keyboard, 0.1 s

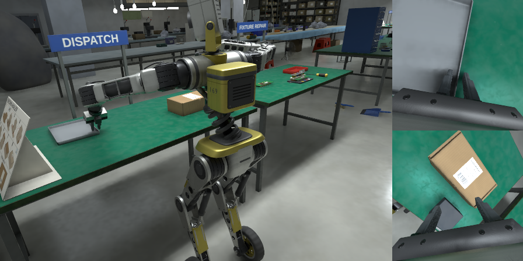R 50 331 1557, -23 94 25, -18 -30 94, 80. L -575 528 1312, -30 87 40, 80 0 60, 24. Base. Camera 552, -2 40 92, 100 4 0

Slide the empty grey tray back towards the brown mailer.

L> f1
